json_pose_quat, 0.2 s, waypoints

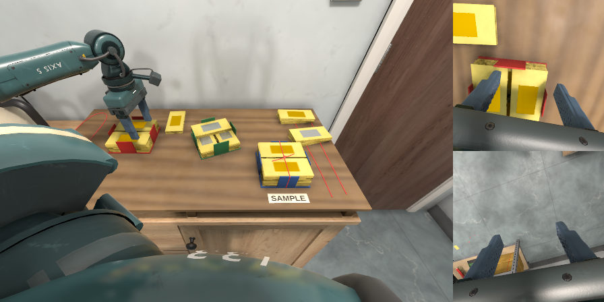R 251 -399 1039, 1 0 -100, 87 50 1, 76. L 315 504 940, 3 -5 -100, -88 -47 0, 76. Base. Head 35 45. Camera 96 46 1278, 58 41 -71, 57 -82 0
{"right": {"position": [0.251, -0.399, 1.039], "rotation": [0.005, 0.500, 0.866, 0.003], "gripper": 0.076}, "left": {"position": [0.315, 0.504, 0.940], "rotation": [0.016, 0.857, -0.515, 0.025], "gripper": 0.076}, "base": [0.000, 0.000, 0.000], "head": [0.610, 0.785]}

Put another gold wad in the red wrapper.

{"right": {"position": [0.252, -0.399, 1.039], "rotation": [0.003, 0.494, 0.870, 0.003]}, "left": {"position": [0.356, 0.499, 0.947], "rotation": [0.016, 0.688, -0.725, 0.009]}}
